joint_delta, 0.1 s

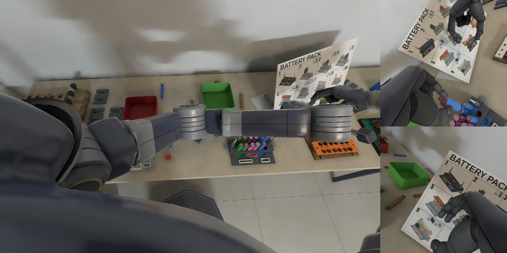R joints 37 68 -50 24 98 -85 -76, 614 -304 1024, -8 33 -94, 55 80 23, 40, tips 15 19 125, 24 74 126, 6 74 125, -10 40 66, -21 39 60. L joints -28 57 -50 73 6 -100 70, 454 -184 1069, 0 0 -100, -100 0 0, 5, tips 15 -33 124, 16 -61 125, 7 -45 62, -10 -42 56, -22 -42 51. Torso joints 715. Base. Head 22 62. Camera 95 21 1557, 43 18 -88, 37 -93 0

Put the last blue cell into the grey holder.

R500500500500500500500499t500500500i500499500m500500500r500500500l501500500 L498479493482487532511495t501487496i502512496r499500501l500500500 B500500500 E500500
